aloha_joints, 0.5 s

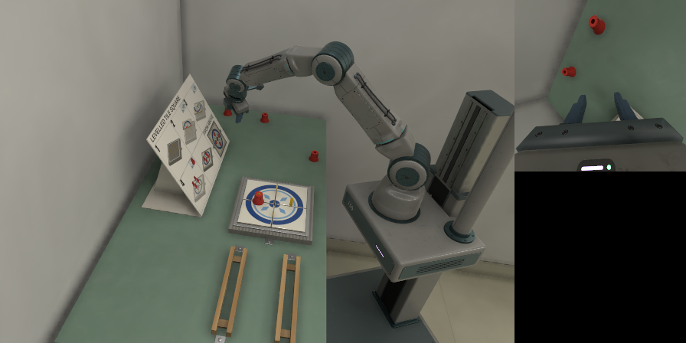R joints 37 43 -13 80 -21 43 -47, 466 -527 102, -8 -46 -88, -29 86 -42, 52. Torso joints 499. Base. Camera 809 797 915, -26 -74 -62, -96 27 7
[0.646, 0.749, -0.222, 1.397, -0.359, 0.750, -0.829, 0.47, 0.499, 0.000, 0.000, 0.000]

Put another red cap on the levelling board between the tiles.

[0.848, 0.926, -0.050, 1.106, -0.585, 0.794, -1.686, 0.47, 0.499, 0.000, 0.000, 0.000]
